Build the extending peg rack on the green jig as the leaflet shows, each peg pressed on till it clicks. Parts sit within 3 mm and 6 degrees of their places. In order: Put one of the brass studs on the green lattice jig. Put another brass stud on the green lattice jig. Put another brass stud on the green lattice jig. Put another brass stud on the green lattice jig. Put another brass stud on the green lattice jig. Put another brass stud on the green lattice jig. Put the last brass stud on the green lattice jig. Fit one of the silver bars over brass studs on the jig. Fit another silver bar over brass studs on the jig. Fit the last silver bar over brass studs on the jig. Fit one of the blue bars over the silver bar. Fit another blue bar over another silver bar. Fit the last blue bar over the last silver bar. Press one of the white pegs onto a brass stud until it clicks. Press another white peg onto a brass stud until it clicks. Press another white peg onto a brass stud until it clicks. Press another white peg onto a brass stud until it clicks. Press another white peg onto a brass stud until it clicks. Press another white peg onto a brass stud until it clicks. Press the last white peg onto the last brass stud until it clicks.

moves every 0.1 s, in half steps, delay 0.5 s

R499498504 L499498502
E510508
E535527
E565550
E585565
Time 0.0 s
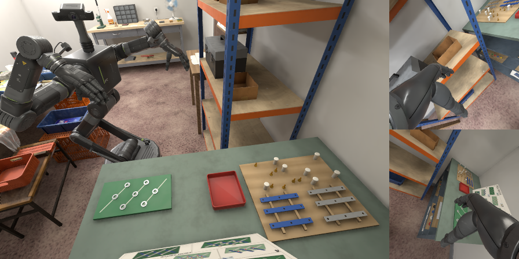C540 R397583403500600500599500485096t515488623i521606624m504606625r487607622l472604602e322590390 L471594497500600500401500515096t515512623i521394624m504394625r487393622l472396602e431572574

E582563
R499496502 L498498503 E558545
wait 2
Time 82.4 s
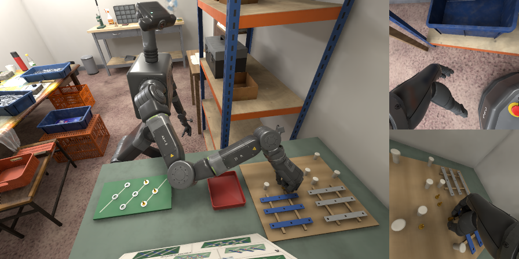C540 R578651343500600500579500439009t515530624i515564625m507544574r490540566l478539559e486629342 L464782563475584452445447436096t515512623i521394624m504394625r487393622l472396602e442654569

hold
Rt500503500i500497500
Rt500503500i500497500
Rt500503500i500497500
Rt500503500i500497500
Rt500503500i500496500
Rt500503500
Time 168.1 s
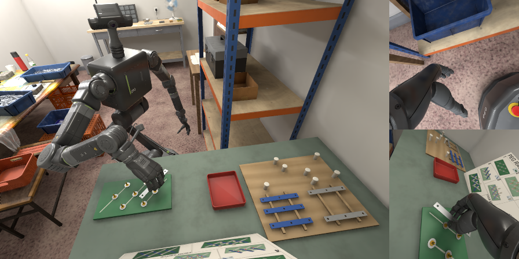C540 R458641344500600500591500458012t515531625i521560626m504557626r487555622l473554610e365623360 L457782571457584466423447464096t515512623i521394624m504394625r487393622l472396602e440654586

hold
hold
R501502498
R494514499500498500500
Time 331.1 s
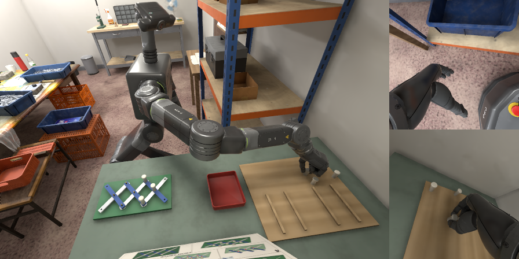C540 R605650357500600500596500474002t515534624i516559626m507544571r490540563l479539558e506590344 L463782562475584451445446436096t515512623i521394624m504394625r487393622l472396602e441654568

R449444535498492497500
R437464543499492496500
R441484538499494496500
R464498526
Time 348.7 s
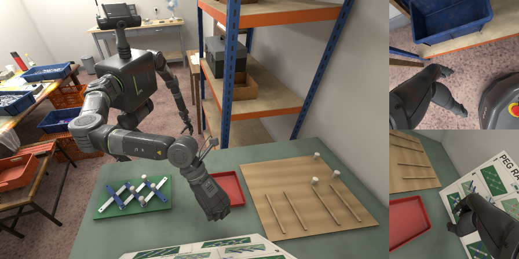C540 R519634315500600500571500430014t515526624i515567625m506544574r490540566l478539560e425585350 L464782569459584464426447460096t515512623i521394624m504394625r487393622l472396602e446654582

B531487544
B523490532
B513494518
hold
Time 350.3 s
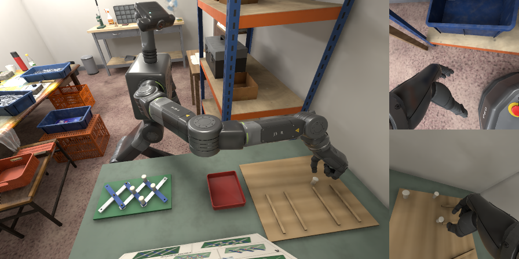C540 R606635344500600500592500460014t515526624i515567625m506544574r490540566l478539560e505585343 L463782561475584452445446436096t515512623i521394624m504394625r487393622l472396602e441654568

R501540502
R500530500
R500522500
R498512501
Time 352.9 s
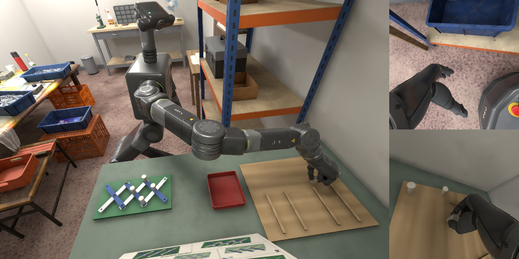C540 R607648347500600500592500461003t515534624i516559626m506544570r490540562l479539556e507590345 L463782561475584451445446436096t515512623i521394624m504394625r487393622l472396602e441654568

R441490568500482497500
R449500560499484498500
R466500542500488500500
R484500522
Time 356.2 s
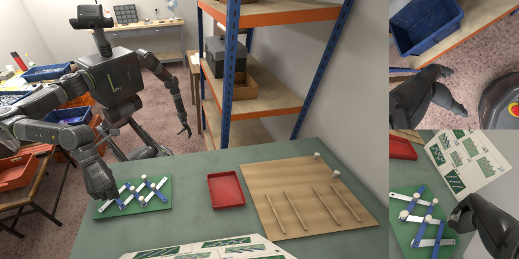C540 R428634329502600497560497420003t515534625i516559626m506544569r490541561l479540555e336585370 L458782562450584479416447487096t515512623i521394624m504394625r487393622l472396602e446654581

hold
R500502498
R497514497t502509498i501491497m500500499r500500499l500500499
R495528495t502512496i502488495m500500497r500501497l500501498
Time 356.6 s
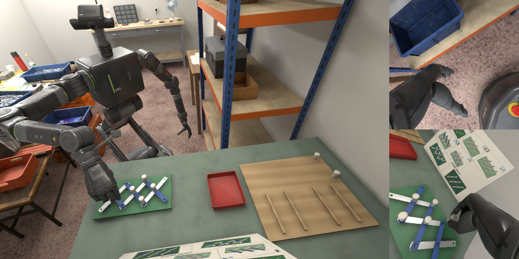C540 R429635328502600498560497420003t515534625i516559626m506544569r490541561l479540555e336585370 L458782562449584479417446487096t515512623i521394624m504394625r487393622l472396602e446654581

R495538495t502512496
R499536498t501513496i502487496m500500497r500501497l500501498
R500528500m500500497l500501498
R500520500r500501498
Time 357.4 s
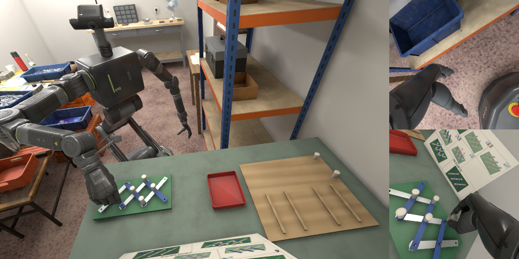C540 R428641328502600498560497420002t516535624i516558625m507544566r490542558l478541553e336587370 L458782562449584479417447487096t515512623i521394624m504394625r487393622l472396602e445654581

hold
Rm500501499l500500499
hold
hold
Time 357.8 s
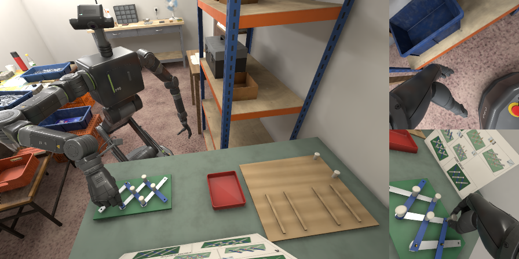C540 R428643328502600498560497420002t516534624i516558626m507545563r490543556l478542551e336588370 L458782562449584479417446487096t515512623i521394624m504394625r487393622l472396602e445654581

hold
R500502502
R500504502
hold
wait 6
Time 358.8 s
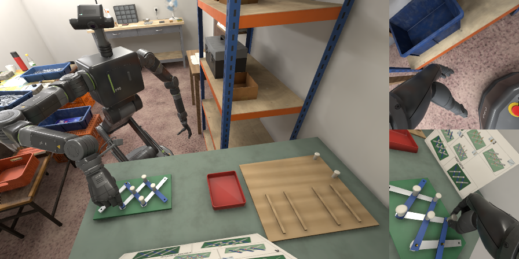C540 R427644328502600498560497420002t516534624i516558626m507545563r490543556l478542551e336588370 L458782562449584479417446487096t515512623i521394624m504394625r487393622l472396602e446654581

hold
hold
R500502500
hold
R500504500
R500504500
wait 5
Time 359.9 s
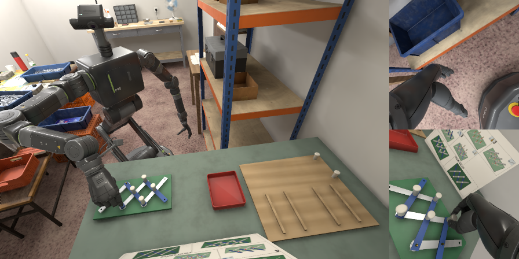C540 R427644328502600498560497420002t516534624i516558626m507545563r490543556l478542551e336589370 L458782562449584479417446487096t515512623i521394624m504394625r487393622l472396602e446654581

hold
hold
hold
hold
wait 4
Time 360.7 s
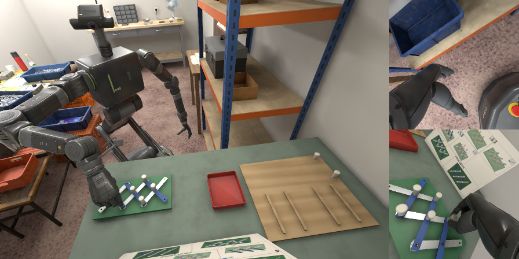C540 R427645328502600498560497420002t516534624i516558626m507545563r490543556l478542551e336589370 L458782562449584479417446487096t515512623i521394624m504394625r487393622l472396602e446654581

hold
hold
hold
hold
hold
Rt500512496i502487495
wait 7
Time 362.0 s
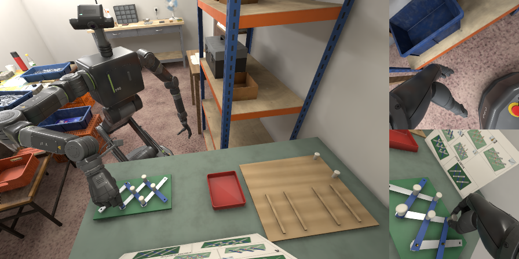C540 R427645328502600498560497420002t515534624i516557626m507545563r490543556l478542551e336589370 L458782562449584479417446487096t515512623i521394624m504394625r487393622l472396602e446654581

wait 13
Rt501516495i503485494
Rt502524491i504477490m500500501l501500501
R500502500t503526490i505475488l501500500
Rt503526490i504474488m500499500
R500504500m500500499
R500506500
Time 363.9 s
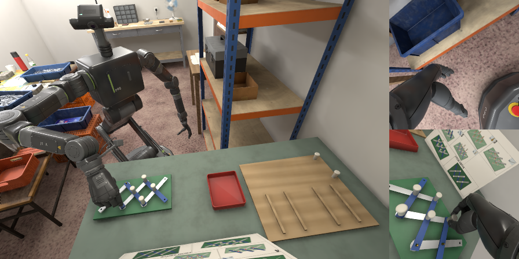C540 R427645328502600498560497420002t515534624i516557626m507545563r490543556l478542551e336589370 L458782562449584479417446487096t515512623i521394624m504394625r487393622l472396602e446654581

R500510498
R500512498
R499512498
R498514500
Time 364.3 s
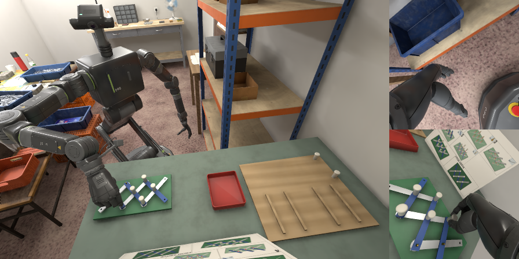C540 R427645328502600498560497420001t514535624i516557625m507545564r490543556l479542551e336589370 L458782562449584479417446487096t515512623i521394624m504394625r487393622l472396602e446654581

R499518498
R499520498
R499520498
R497522497
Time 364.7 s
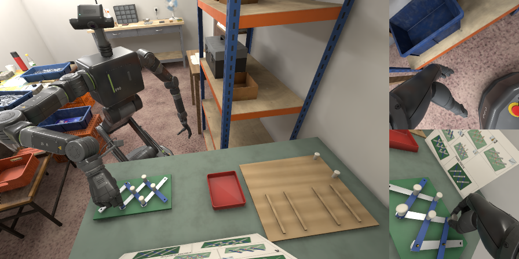C540 R428645328502600497560497420001t514535624i516557626m507545563r490543556l479542551e336589370 L458782562450584479416447487096t515512623i521394624m504394625r487393622l472396602e446654581

R497524497
R497524497
hold
hold
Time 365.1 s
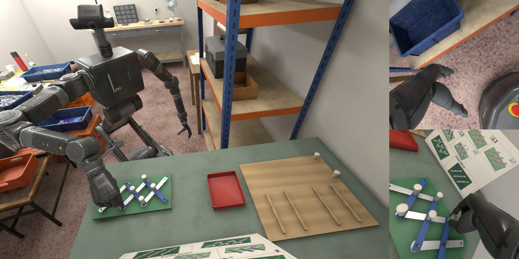C540 R428646328503600497560496420001t514535624i516557626m507545563r490543556l479542551e336589370 L458782562450584479416447487096t515512623i521394624m504394625r487393622l472396602e446654581

R499508498
R499502498
R500500498t505526490
hold
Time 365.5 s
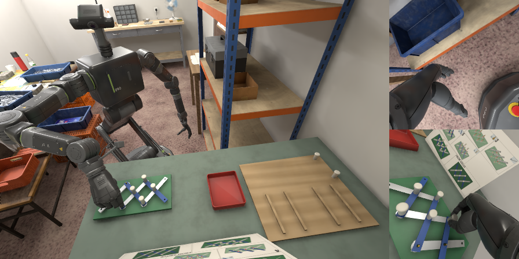C540 R428647328503600497560496420001t514535624i516557625m507545563r490543556l479542551e336590370 L458782562449584479417446487096t515512623i521394624m504394625r487393622l472396602e446654581

hold
hold
hold
Rt505525490i505476489
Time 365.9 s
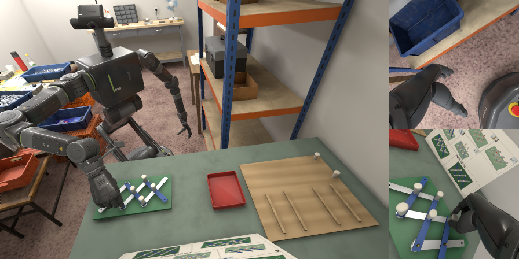C540 R428647328502600498560497420001t514535624i516557626m507545563r490543556l479542551e336590370 L458782562449584479417446487096t515512623i521394624m504394625r487393622l472396602e445654581

Rt502512496i502488496
Rt499500500i500501500
Rt500499500
Rt500499500i500501500
Rt501498500i500501500
Rt500497500i499503500
R500500500t500492499i499509499m500500503r500498504l500499501
Rt500494499m500499506r500499504l501498505
Rt501497500i500505500m500497506r500499503l500499504
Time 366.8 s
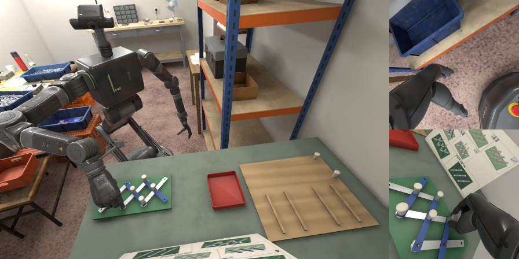C540 R428647328502600498560497420004t514533625i516559626m507545563r490543556l479542551e336590370 L458782562449584479417447487096t515512623i521394624m504394625r487393622l472396602e445654581

Rm500499506r500499506l500499503
Rm499501504l500498503
Rm499501504l501498503
Rr500500502
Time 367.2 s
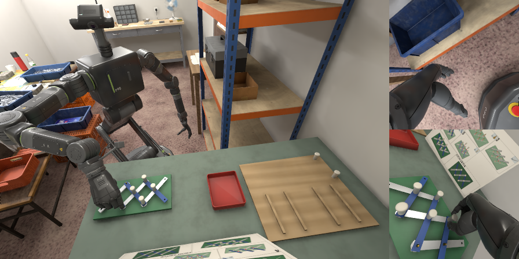C540 R428647328502600498560497420012t515528624i515564625m507545564r490542558l478541552e336590370 L458782562449584479417447487096t515512623i521394624m504394625r487393622l472396602e445654581

Rm500500502l500500502
hold
R500494500m500500501
R500476500l500501501
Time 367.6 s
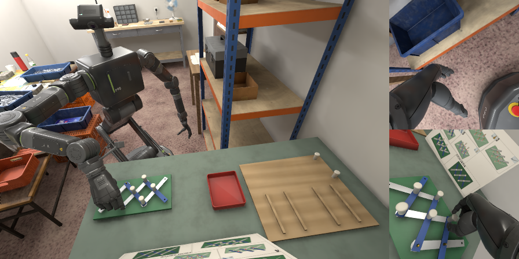C540 R428647328502600498560497420015t515526625i515568626m506544571r490540565l479539557e336590370 L458782562449584479417446487096t515512623i521394624m504394625r487393622l472396602e445654581

R499456498
R493438484502504500500e498476501
R484438470501508502500e502474500
R474456451503510503500
R470478442503510503500
R470494442504508501500
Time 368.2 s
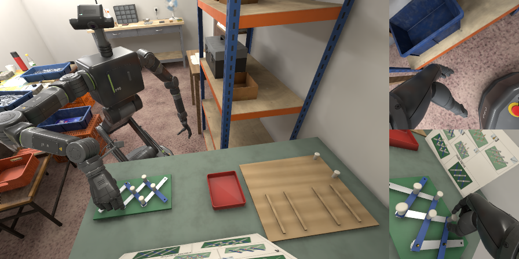C540 R427646328502600498560497420015t515526625i515568626m506544574r490540566l479539559e336589370 L458782562449584479417446487096t515512623i521394624m504394625r487393622l472396602e445654581

R478498454501506502500
R486500474
hold
hold
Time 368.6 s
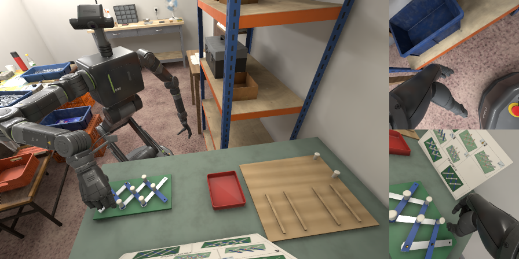C540 R426636324501600498558498418015t515526625i515568626m506544574r490540566l479539560e336585370 L458782562450584479416447487096t515512623i521394624m504394625r487393622l472396602e446654581

R500498500
hold
B502500503
B508498511
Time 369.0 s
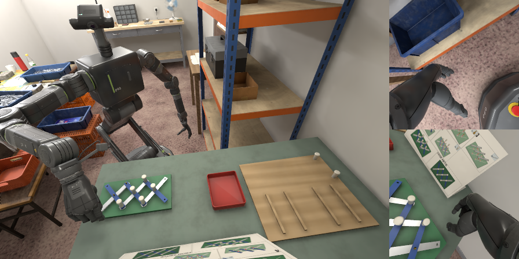C540 R420635314500600501554501416015t515526625i515568626m506544574r490540566l479539560e337586370 L458782562449584479417447487096t515512623i521394624m504394625r487393622l472396602e446654581

B516497522
B524495533
B531494544
B538493553
B544493561
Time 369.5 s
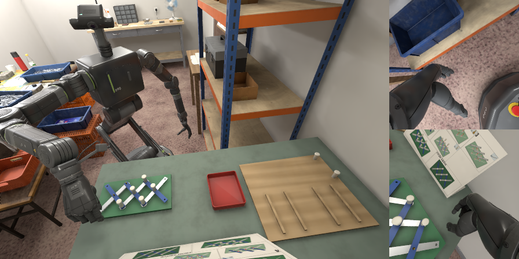C540 R420635314500600500554500416015t515526625i515568626m506544574r490540566l479539560e337586370 L458782562450584479416447487096t515512623i521394624m504394625r487393622l472396602e446654581

B549492568
B553492575
B557492580
B558492581
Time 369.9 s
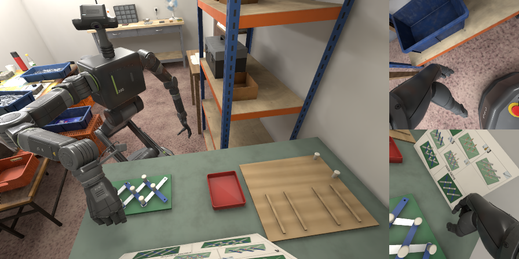C540 R443635312500600500561500421015t515526625i515568626m506544574r490540566l479539560e355586360 L458782562452584475418447480096t515512623i521394624m504394625r487393622l472396602e444654580

B559491582
B559491582
B558491581
B555492577
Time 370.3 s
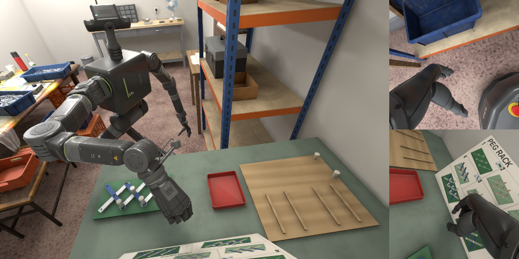C540 R484635313500600500573500432015t515526625i515568626m506544574r490540566l479539560e396586344 L459782562457584467422447466096t515512623i521394624m504394625r487393622l472396602e441654577

B550493570
B546493564
B539493555
B533494547
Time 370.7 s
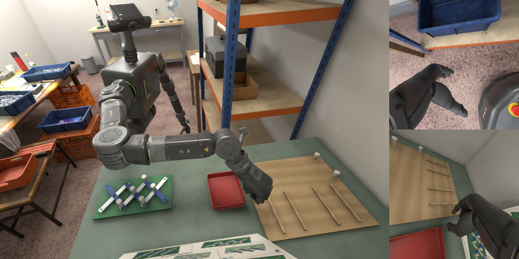C540 R550635329500600500589500454015t515526625i515568626m506544574r490540566l479539560e450586336 L459782563467584457434447447096t515512623i521394624m504394625r487393622l472396602e439654573

B526495537
B518496526
B510498515
hold
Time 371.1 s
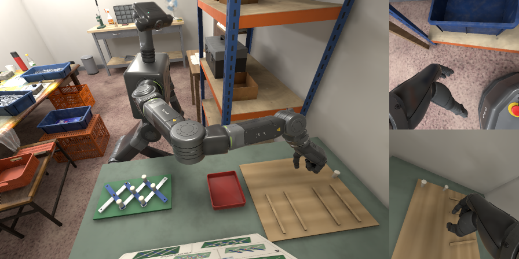C540 R598635354499600500596501473015t515526625i515568626m506544574r490540566l479539560e498586340 L460782564476584451447446435096t515512623i521394624m504394625r487393622l472396602e437654570

hold
hold
hold
hold
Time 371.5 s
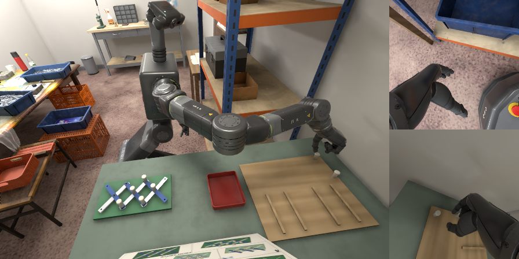C540 R621635371499600500599501484015t515526625i515568626m506544574r490540566l479539560e523586346 L460782564482584449454446429096t515512623i521394624m504394625r487393622l472396602e437654567

hold
hold
hold
R506514515
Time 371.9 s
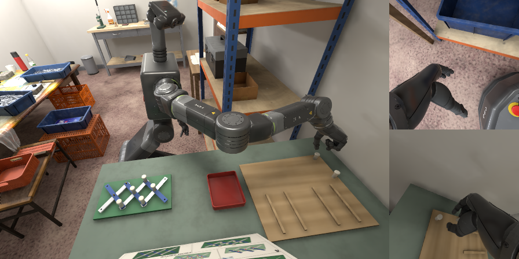C540 R622634373500600500599500485015t515526625i515568626m506544574r490540566l479539560e525586346 L459782564483584448455447429096t515512623i521394624m504394625r487393622l472396602e437654567

R511532530500498500500
R511552530
R508556519500498500500
R503554505
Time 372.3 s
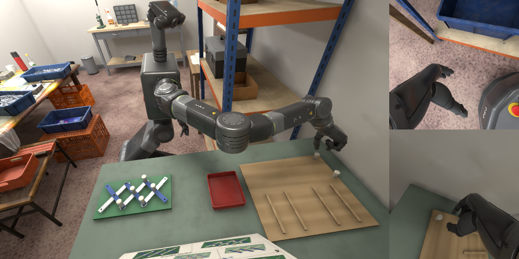C540 R622635373500600500599500485015t515526625i515568626m506544574r490540566l479539560e525586346 L459782564482584448455446429096t515512623i521394624m504394625r487393622l472396602e437654567

R501544502
R500534500
R500524500
R500514500
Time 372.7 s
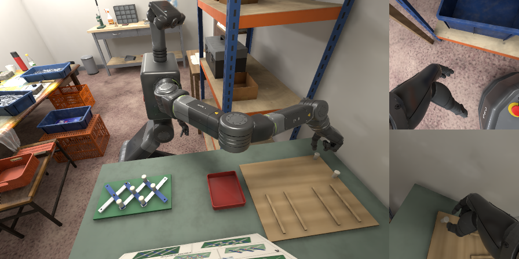C540 R623640377499600500599501486015t515526625i515568626m506544574r490540566l479539560e527587348 L459782564482584448455446429096t515512623i521394624m504394625r487393622l472396602e437654567

hold
hold
hold
Rt500506500i500494500
